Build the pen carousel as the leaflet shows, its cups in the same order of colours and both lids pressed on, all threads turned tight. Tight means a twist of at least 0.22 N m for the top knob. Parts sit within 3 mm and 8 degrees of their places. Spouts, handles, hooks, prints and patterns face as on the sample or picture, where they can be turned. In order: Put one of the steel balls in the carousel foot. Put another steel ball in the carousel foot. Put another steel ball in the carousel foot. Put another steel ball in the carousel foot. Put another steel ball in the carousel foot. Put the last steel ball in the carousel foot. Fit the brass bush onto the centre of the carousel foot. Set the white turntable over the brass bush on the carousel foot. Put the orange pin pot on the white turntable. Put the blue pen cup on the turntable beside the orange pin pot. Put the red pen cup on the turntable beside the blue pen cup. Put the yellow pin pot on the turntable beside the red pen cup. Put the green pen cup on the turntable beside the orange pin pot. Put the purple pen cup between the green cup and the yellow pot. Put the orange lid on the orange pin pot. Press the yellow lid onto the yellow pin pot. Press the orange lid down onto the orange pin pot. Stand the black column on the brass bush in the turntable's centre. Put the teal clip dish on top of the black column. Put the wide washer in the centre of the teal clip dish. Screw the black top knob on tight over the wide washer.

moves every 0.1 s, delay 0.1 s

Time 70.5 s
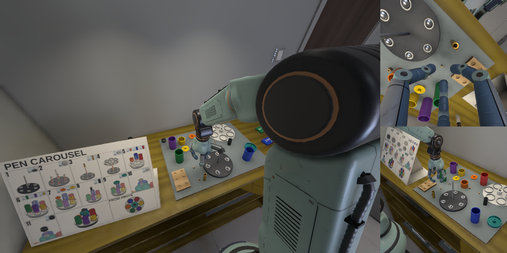C539 R514631346500600501414500449029t500474646i518510646m482510646e537517279

R508505485t500508498i494496497m506497497
R508507486t500510497i490494495m509495495
R507509487t500498501i502501501m497502501
R506511489t500496503i508505504m492505504
R504512491
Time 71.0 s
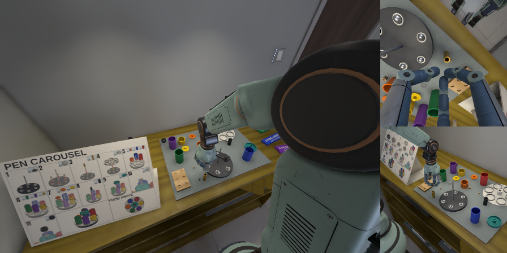C539 R518635339500600501414500449009t500483644i509505642m491506642e538516276

R502510495
R501506498
R500503500m499500500
R500501500
hold
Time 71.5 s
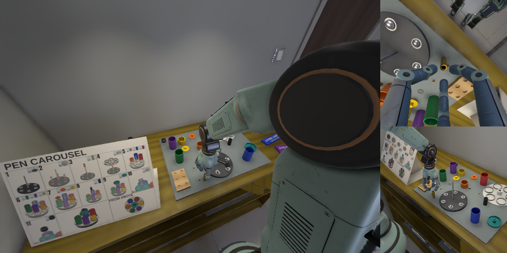C539 R519639336500600501414500449027t500478647i518511647m482511647e538516277

hold
R500505500
R500510500
R500512500
R500512500
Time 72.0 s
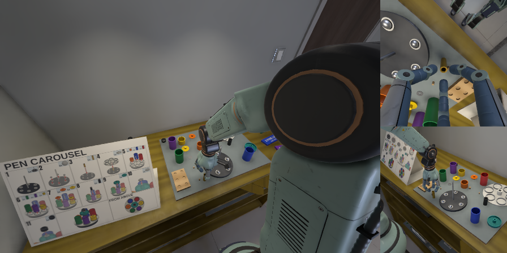C539 R519642336500600501414500449027t500478647i518511647m482511646e537517279

R500511500
R500508500
R500505500
hold
hold
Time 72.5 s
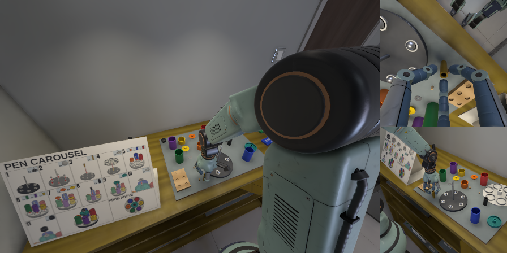C539 R519646336500600501414500449027t500478647i518511647m482511646e536518282

hold
Rt500506500i496497500m504498500
hold
Rt500506500i495497500m504498500
Rt500506500i495498500m504497500
Rt500506500i495498500m504497500
Ri495497500m504497500
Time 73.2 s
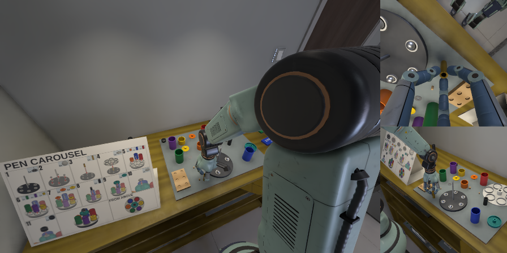C539 R519646336500600501414500449015t500485647i513508647m486508647e536518282

Rt500503498i496497498m504498498
R500500500t500506496i492495495m508496495
Rt500510494i488493492m512494492
Ri489493493m511494494
R500496500
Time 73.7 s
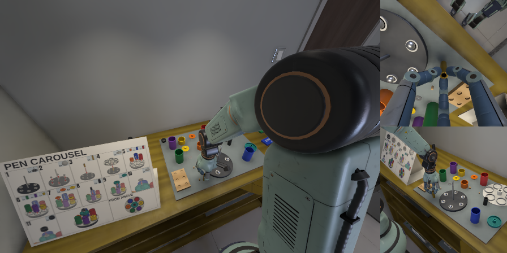C539 R519646336500600501414500449011t500488647i512507647m488507646e536518282

R500488500t500508496
R502475503
R505463505
R508456509
R511455513
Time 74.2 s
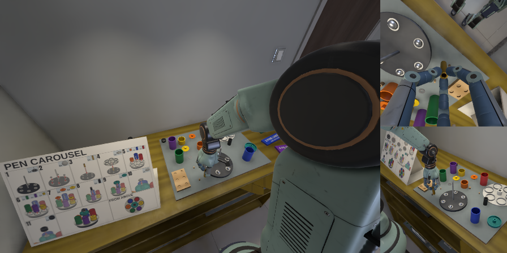C539 R520634338500600501414500449011t500488646i512507647m488507646e540515273

R514457517500500500500
R518461520
R520463524
R522466526
R523472527
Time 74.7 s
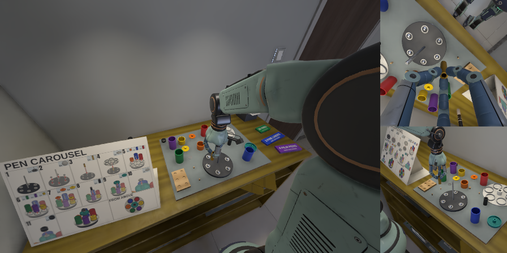C539 R528613347499600501414500449011t500488646i511507647m488507646e542514269

R524478527
R521487523
R514497516501500500500
R507502508
hold
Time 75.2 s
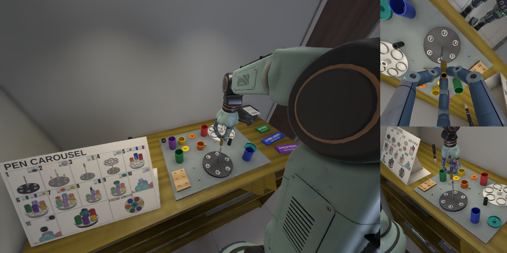C539 R539603359499600501414500449011t500488646i511507647m488507646e543515276

R500501500
hold
hold
R500502500499500499500
R501506500498500499500
